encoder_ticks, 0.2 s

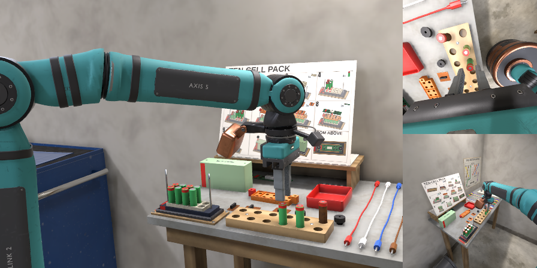R joints 4 -3 103 0 80 -131, 626 -42 96, 0 0 -100, -80 -60 0, 26. Base. Camera 140 -806 412, 36 91 -19, 92 -38 -7
2096,2017,3221,2048,2953,553,26,0,0,2048

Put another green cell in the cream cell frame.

2097,2018,3225,2050,2948,550,26,0,0,2048
